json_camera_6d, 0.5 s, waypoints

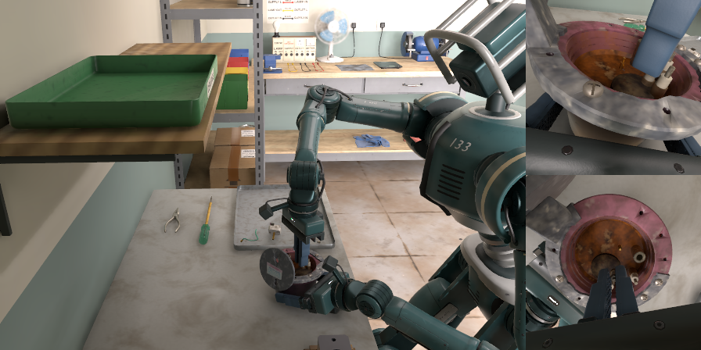R 88 193 1098, 1 92 39, -43 -35 83, 7. L 75 261 1118, -73 3 68, 64 -32 70, 99. Base. Camera 703, -1 -92 -39
{"right": {"position": [0.088, 0.193, 1.098], "rotation": [-0.902, 0.173, -0.395, -0.431, -0.349, 0.832], "gripper": 0.007}, "left": {"position": [0.075, 0.261, 1.118], "rotation": [-0.243, -0.946, -0.215, 0.636, -0.323, 0.701], "gripper": 0.099}, "base": [0.000, 0.000, 0.000]}

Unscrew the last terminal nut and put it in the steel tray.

{"right": {"position": [0.088, 0.192, 1.100], "rotation": [-0.994, -0.040, 0.106, 0.113, -0.388, 0.915], "gripper": 0.022}, "left": {"position": [0.076, 0.260, 1.118], "rotation": [-0.241, -0.946, -0.216, 0.637, -0.322, 0.700], "gripper": 0.089}, "base": [0.000, 0.000, 0.000]}
